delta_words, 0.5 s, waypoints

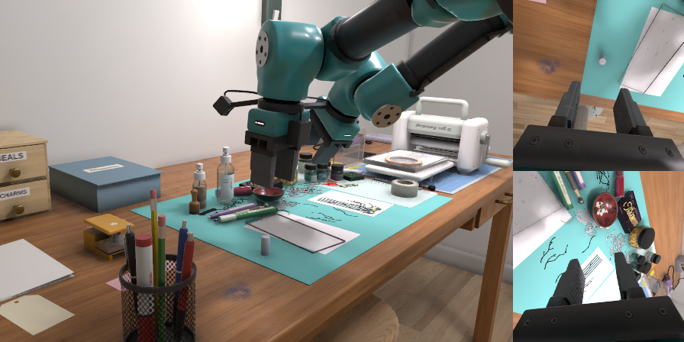R 128 180 921, -33 81 47, -37 -58 73, 43. L 32 179 695, -6 100 5, 62 0 79, 47. Camera 322, 1 24 97, 100 -3 0

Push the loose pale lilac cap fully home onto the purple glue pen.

R left 27 down 30 away 29 tipaway 8 ccw 12 close 3 L down 68 away 11 tipaway 1 tipleft 1 close 3
